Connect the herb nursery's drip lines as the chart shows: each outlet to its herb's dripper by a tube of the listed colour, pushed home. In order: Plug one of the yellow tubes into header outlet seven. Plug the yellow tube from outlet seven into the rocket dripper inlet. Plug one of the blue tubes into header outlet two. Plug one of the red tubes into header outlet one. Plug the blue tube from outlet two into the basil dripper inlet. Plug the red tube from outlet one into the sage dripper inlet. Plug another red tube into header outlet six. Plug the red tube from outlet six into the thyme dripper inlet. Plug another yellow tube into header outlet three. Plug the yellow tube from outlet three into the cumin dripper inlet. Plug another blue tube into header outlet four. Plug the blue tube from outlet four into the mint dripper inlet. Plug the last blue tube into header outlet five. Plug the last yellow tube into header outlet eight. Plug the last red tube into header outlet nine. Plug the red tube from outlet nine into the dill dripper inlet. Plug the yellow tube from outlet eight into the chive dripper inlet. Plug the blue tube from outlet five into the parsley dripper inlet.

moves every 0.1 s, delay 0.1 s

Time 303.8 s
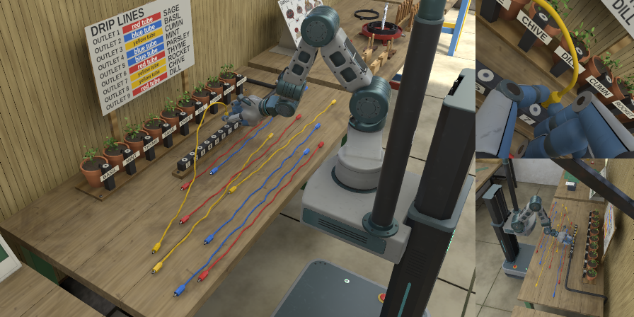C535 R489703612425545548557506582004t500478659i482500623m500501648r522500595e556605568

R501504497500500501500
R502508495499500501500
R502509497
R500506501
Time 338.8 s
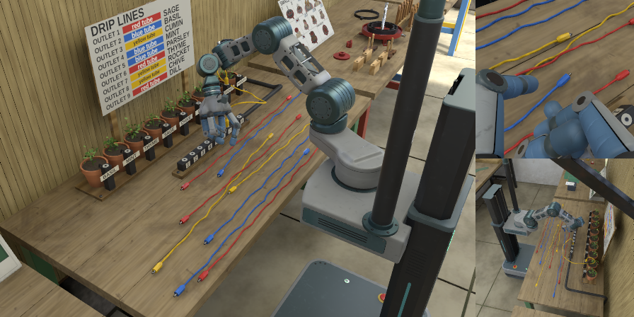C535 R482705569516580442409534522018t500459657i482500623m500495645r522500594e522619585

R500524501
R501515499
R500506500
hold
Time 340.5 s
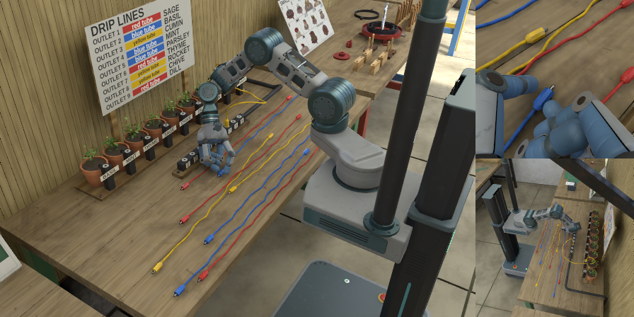C535 R478723555509577437413537532016t500459657i482500623m500494644r523500594e517626583

R497505502
hold
Rm500499498
hold
R498502502
R499499501
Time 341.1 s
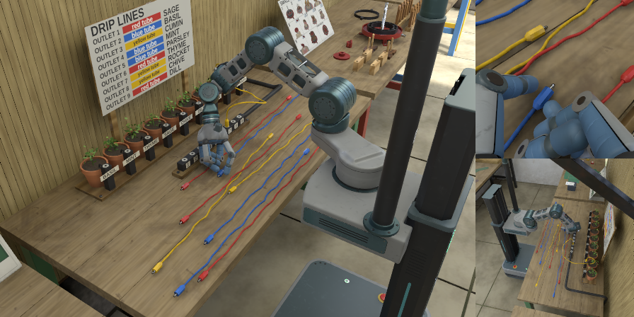C535 R477723555508578438413536533017t500459657i482500623m500494644r523500594e517625583

R500499500496501495500
R503504500m500499499
R505506500
R503505500
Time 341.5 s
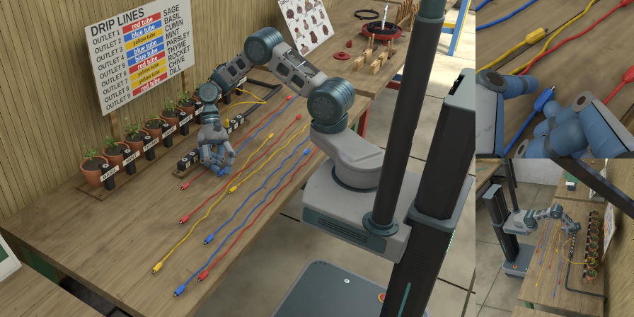C535 R478724555510577437414539533017t500459657i482500623m500495644r523500594e517625583

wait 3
R499502501
hold
hold
Rt500507503
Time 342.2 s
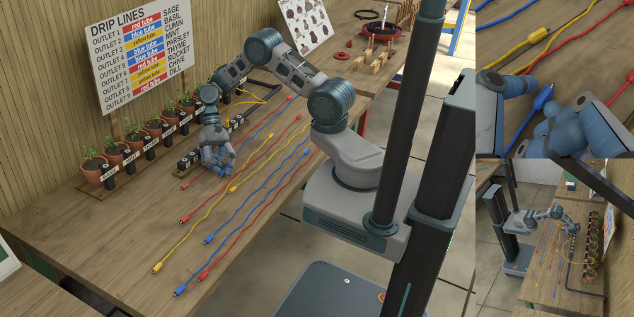C535 R479724554510576436414539533017t500459657i482500623m500495645r523500594e517626584

hold
Rt500508503
Rt500512500
Rt500514498
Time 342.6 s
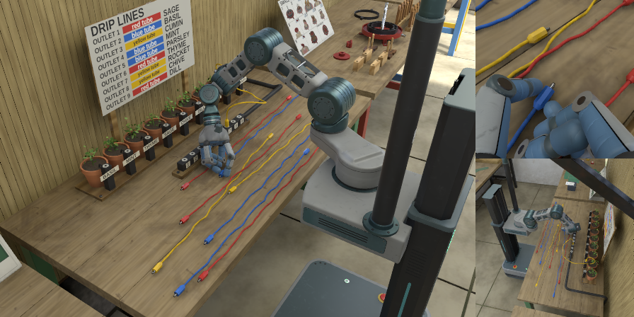C535 R479724554510576436414539533010t500466661i482500623m500495645r523500594e517626584

Rt500516497
Rt500518494
Rt500520492
Rt500522491m500498499
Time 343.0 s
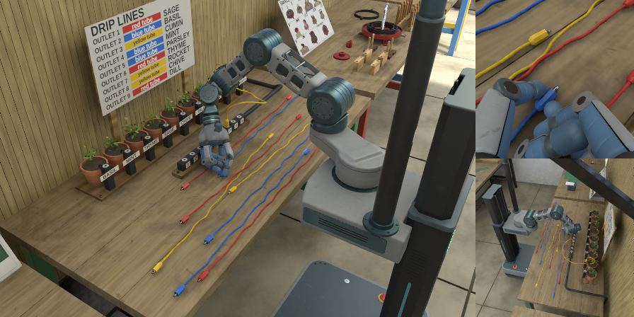C535 R479724554511575435415541532006t500471661i482500623m500496645r523500594e516627584

Rt500522490
hold
R498503501500500501500t500521490
Rt500521490
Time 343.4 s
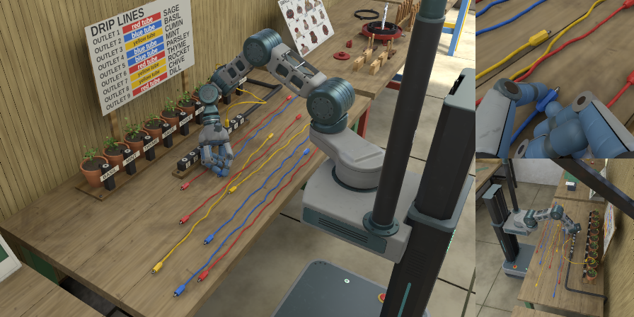C535 R479724554512575435415541532005t500474660i483500623m500498646r523500594e516627584

hold
R498498501t500521490
R498487501
R499473501t500521490
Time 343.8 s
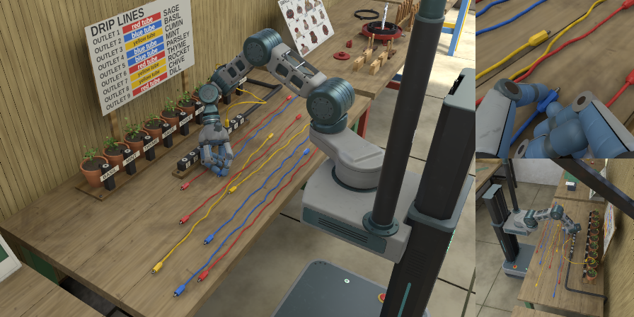C535 R479723554511575435415541532005t500476659i483500623m500500648r523500594e516627584

R500462500t500519490
R500467500
R500483500t500494504
hold
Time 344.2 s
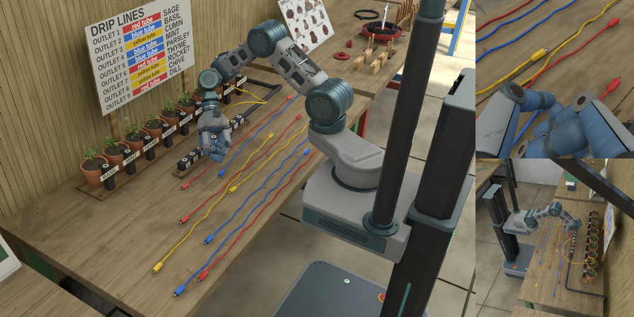C535 R479710554511576435414540533000t500488654i483500623m500501649r523500594e519619582

hold
hold
hold
hold
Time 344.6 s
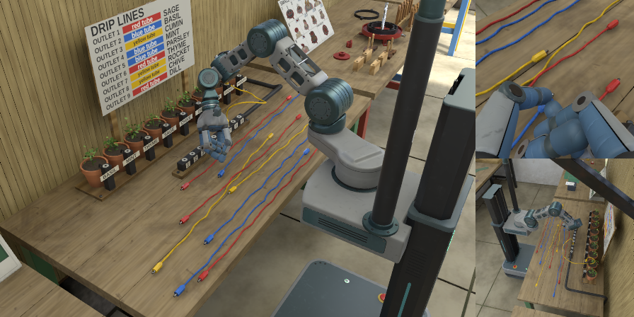C535 R479710555511575435414540532000t500482658i483500623m500496646r523500594e519619582

hold
Rt500492499
Rt500493498
Rt500492499
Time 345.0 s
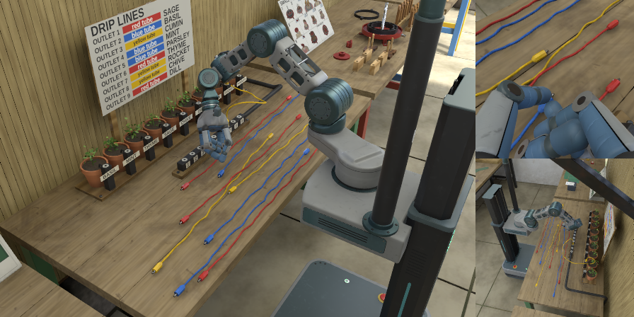C535 R479710555511575435414541532000t500478657i483500623m500495645r523500594e519619582

Rt500488500
Rt500487501
Rt500487501
hold
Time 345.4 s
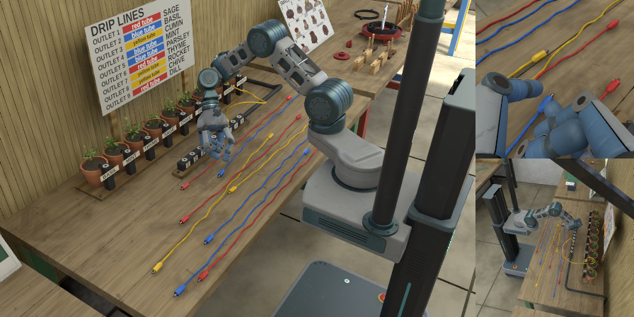C535 R479710555511575435414541532012t500465657i483500623m500495645r523500594e519619582

hold
hold
hold
R504503513500499500500
R508506526500498500500
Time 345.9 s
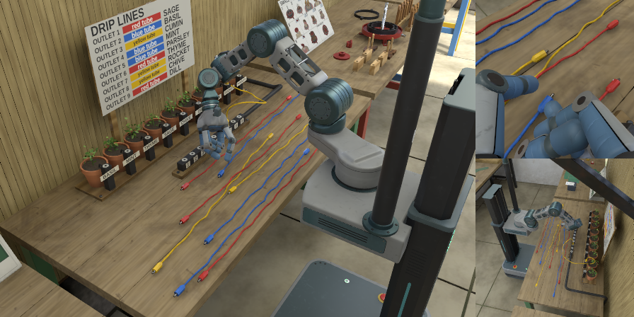C535 R479710555511575435414541532018t500459657i483500623m500495645r523500594e519619582

R510508533499498500500
R509507529
R505505517500499500500
R502502506
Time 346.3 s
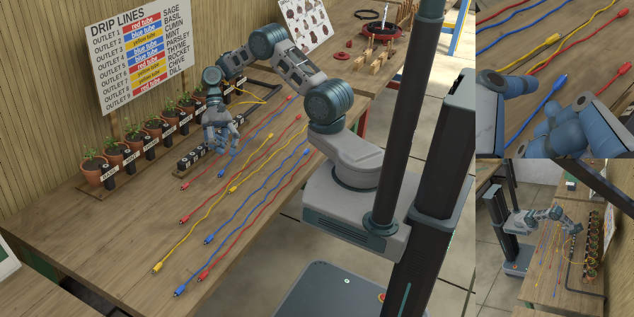C535 R482712566513575435414541530018t500459657i483500623m500495645r523500594e521624589

hold
hold
R495506488500501499500
R490513475500502499500
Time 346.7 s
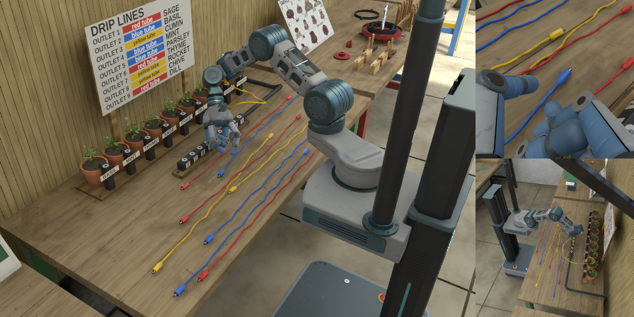C535 R483713568513575435414541529018t500459657i483500623m500495645r523500594e521625590

R487517468501502500500e491501486
R489517472501502500500
R494518483
R496519493
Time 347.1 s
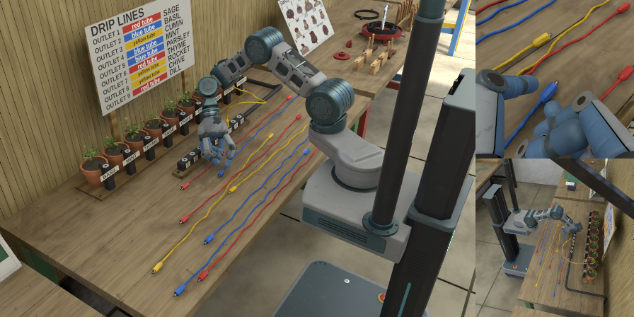C535 R479719557512575435415541532018t500459657i483500623m500495645r523500594e517626585

R498513499500501501500
hold
R498505502
hold
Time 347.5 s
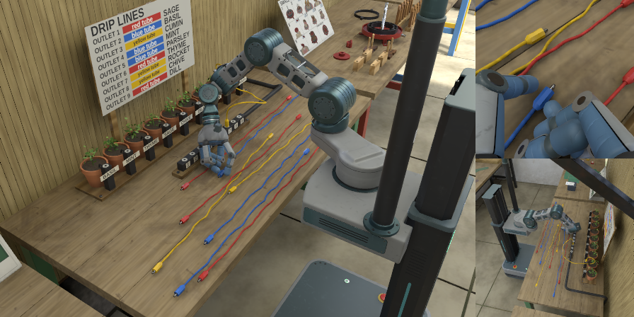C535 R478724554509577436414538533017t500459657i483500623m500495645r523500594e517626584

hold
R499499502
R501496502497501496500
R503499501
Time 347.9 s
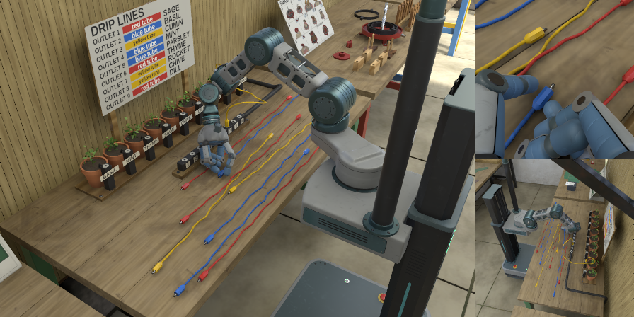C535 R478724554509577437414538534017t500459657i483500623m500495645r523500594e517626583

R506504499
R504505498m500499499
R502502499
R501501500
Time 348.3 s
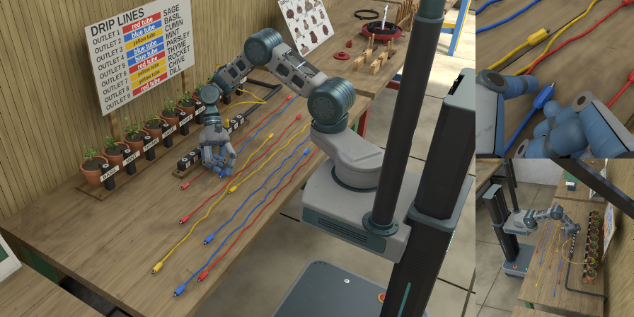C535 R479724554510575435415541534017t500459657i482500623m500495645r523500594e517627584

hold
hold
Rt500507503
hold
Rt500509502
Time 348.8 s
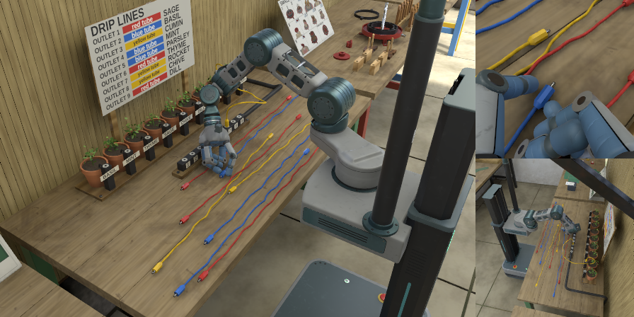C535 R480724554511575435415541534016t500460658i482500623m500495645r523500594e517627584

Rt500513499
Rt500514498
Rt500515497
Rt500517495m500499499
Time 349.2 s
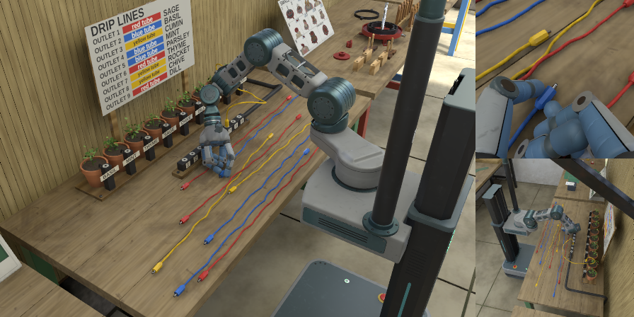C535 R480724554511575435415542533008t500469661i483500623m500496645r523500594e517627584

Rt500520493
Rt500522491m500499499
Rt500522490
hold
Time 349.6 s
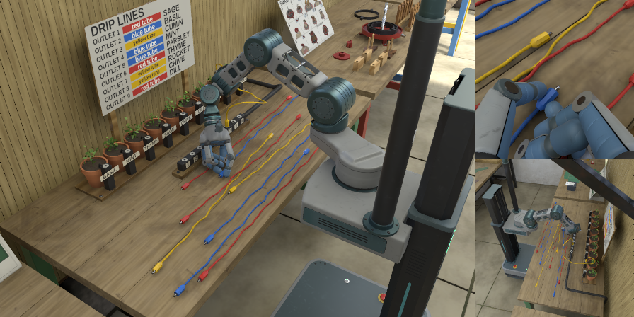C535 R480724554512574434416542533006t500473661i483500623m500497646r523500594e517627584

Rt500521490m500498499
Rt500521490
R498497501
R498486501t500521490
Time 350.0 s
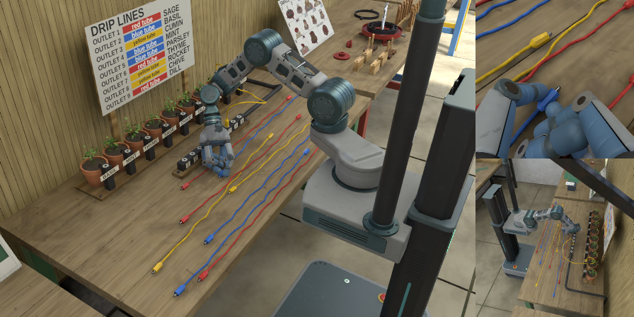C535 R480724554512574434416542533005t500474660i483500623m500498646r523500594e517627584

R499473500t500521490
R500462500t500520490
R500467500t500518491
R500483500t500516493
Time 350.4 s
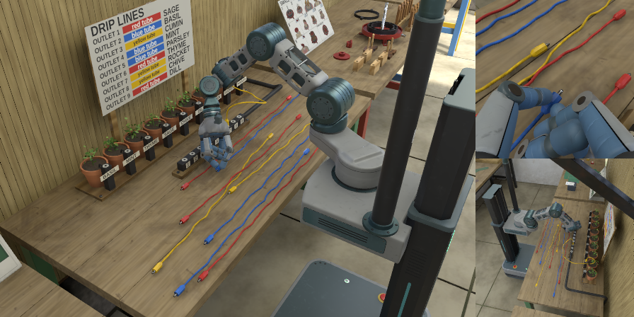C535 R479714554511575435415541534004t500483656i483500623m500506651r523500594e519621583

R500496499t500499502
Rt500494503
Rt500493503
hold
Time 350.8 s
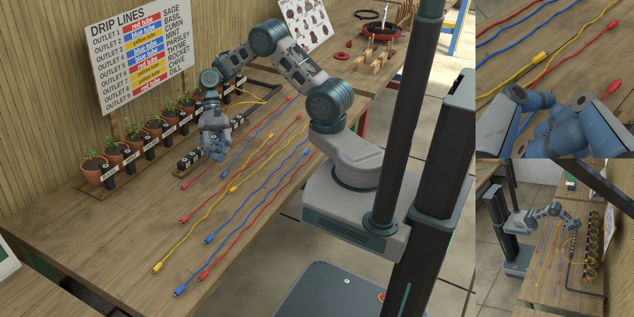C535 R480710554511575435415541534000t500487656i483500623m500502649r523500594e520618582

Rt500498501
hold
Rt500492498
hold
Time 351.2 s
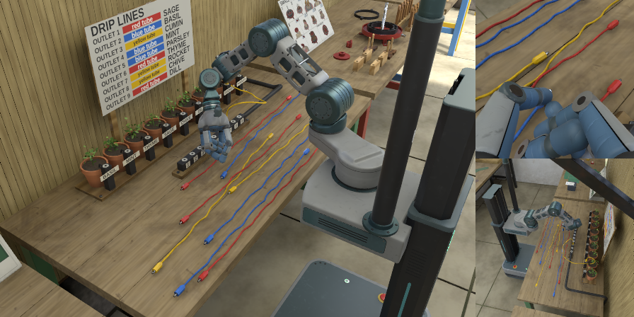C535 R480710554511575435415541534000t500482658i483500623m500497646r523500594e520618582

Rt500492499
Rt500487501
Rt500486502
Rt500487501
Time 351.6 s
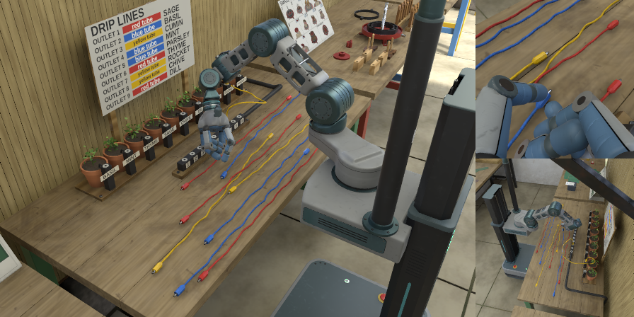C535 R480710554511575435415541534006t500472656i483500623m500496646r523500594e520618582

hold
hold
hold
hold
R504503513500499501500
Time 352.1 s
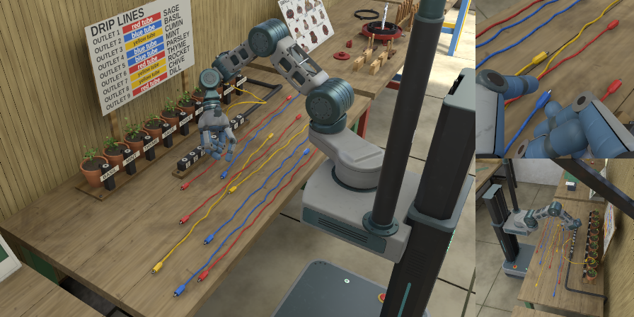C535 R480710554511575435415541534018t500459657i483500623m500496646r523500594e520618582

R508506526
R510508533
R509508529499499500500
R505505518
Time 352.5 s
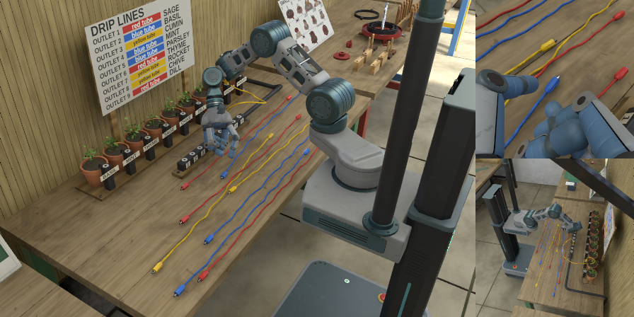C535 R482712563511575435415541533018t500459657i483500623m500496646r523500594e522621587

hold
hold
hold
hold
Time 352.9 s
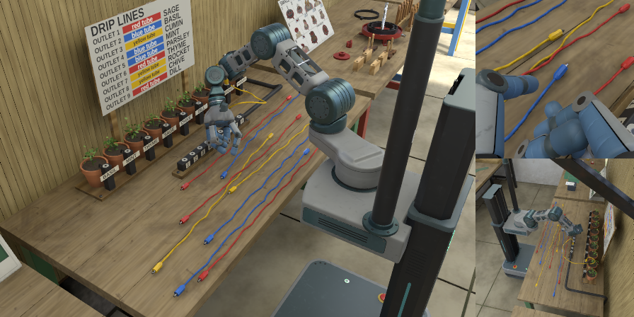C535 R483713567511575434414541532018t500459657i483500623m500496646r523500594e522624590

R498504492
R496508483
R494511474501499500500
R492513471e492502487
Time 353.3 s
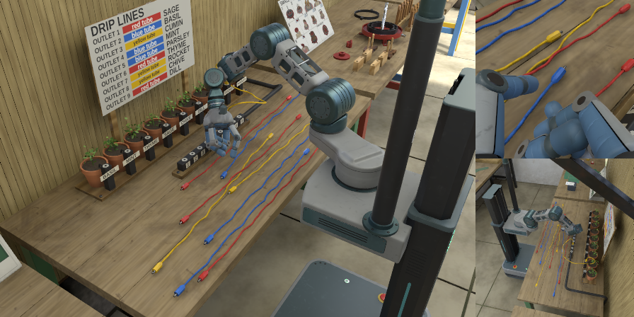C535 R483715564511574434415541532018t500459657i483500623m500496646r523500594e521624588

R493516474501499501500e492505489
R495518481e491506492
R497516489
R499513496500500500500
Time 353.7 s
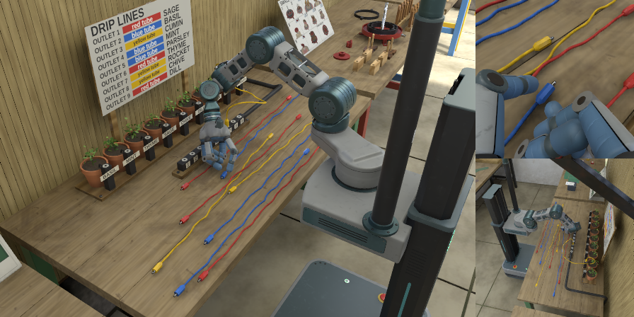C535 R480721553512575435414540531018t500459657i483500623m500496645r523500594e518625584

R500507500
hold
hold
R500502500
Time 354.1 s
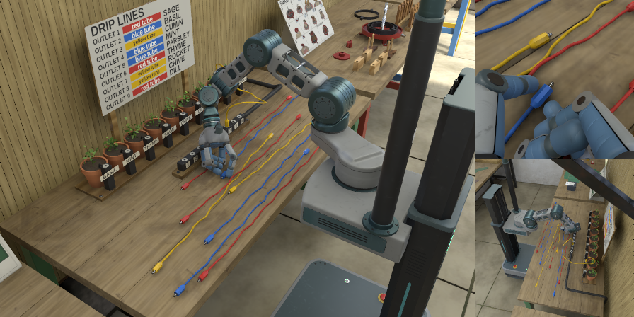C535 R480725552512575435414540531017t500459657i482500623m500495644r523500594e516627583

hold
Rm500501500
Rm500500501
Rm500500501
Ri494500490m500500501
Rm500500499
Rt500507503m500500499
hold
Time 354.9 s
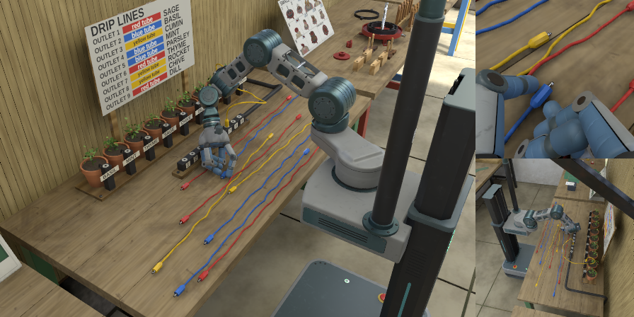C535 R480725552512575435414540531016t500459657i482500623m500494644r523500594e516627583

Rt500508502
Rt500512499
Rt500513499
hold
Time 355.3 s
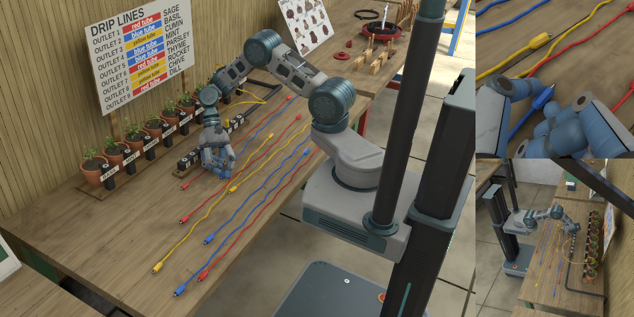C535 R480725552512575435414540531011t500465661i483500623m500495644r523500594e516627583

Rt500514497
Rt500513497
Rt500513497
hold
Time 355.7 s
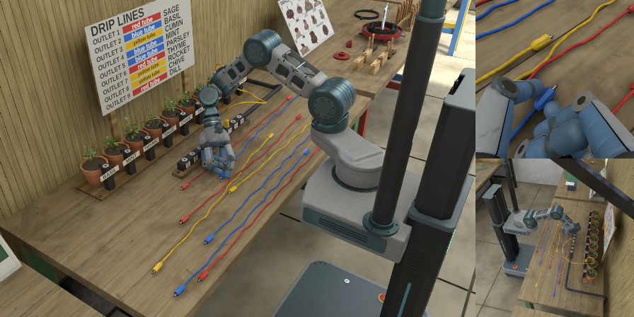C535 R480724552513575435414542530008t500468662i483500623m500495644r523500594e516627584

hold
hold
R497493501
R497481501m500499499
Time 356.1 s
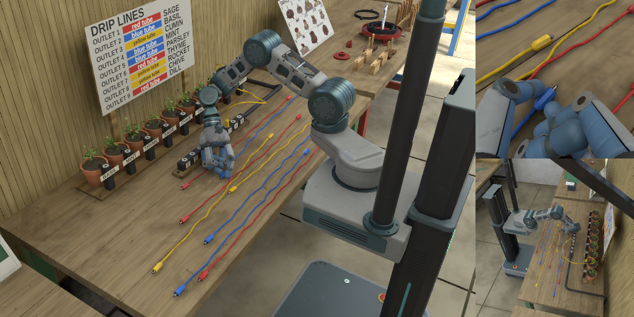C535 R480724552513574435414542530008t500469662i483500623m500495644r523500594e516628584

R500467499m500497498
R501461499t500508498m500496497
R500474500t500509498
R500490501t500510498
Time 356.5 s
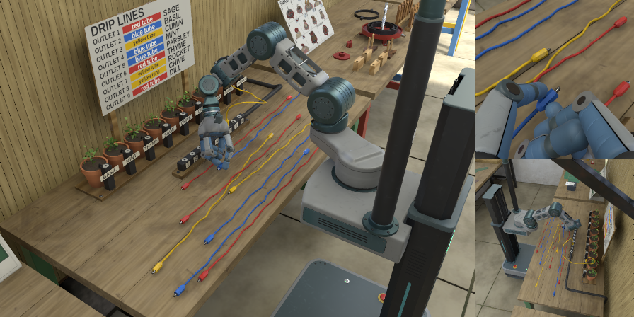C535 R480713552512575435414540531005t500474661i483500623m500498645r523500594e519620582

hold
Rm500495496
hold
R501493501502498501500
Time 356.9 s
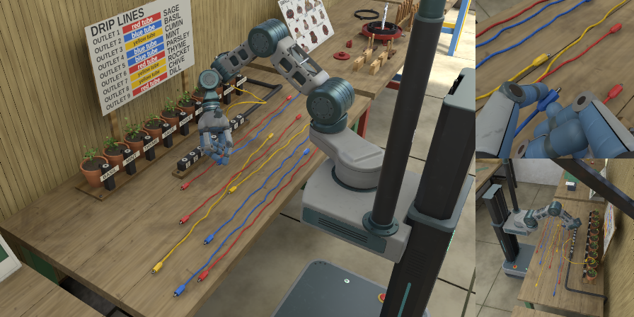C535 R480710552512575435414540531005t500475662i483500623m500499646r523500594e520618581

R502480502506495503500
R505464503511491506500
R506452505514487508500
R506449507517484509500
